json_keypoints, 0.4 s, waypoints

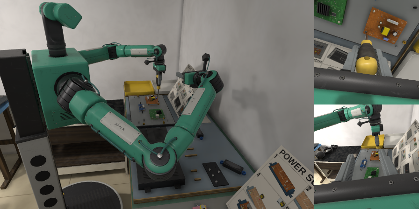R 563 -258 381, 8 99 -14, 100 -8 0, 49. L 647 123 201, 0 0 -100, 17 99 0, 33. Base. Camera -14 -1014 684, 45 78 -45, 87 -49 3
{"right": {"points": [553.4, -376.7, 397.3, 528.8, -255.4, 380.6, 598.0, -261.3, 380.5]}, "left": {"points": [647.1, 122.7, 320.7, 651.2, 149.0, 200.8, 642.3, 97.0, 200.7]}, "base": [0.0, 0.0, 0.000]}

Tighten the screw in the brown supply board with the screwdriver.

{"right": {"points": [552.6, -376.6, 397.8, 527.8, -255.3, 381.1, 597.0, -261.0, 381.3]}, "left": {"points": [647.3, 119.8, 324.8, 641.7, 129.8, 204.9, 652.0, 112.6, 204.7]}, "base": [0.2, 0.3, 0.000]}
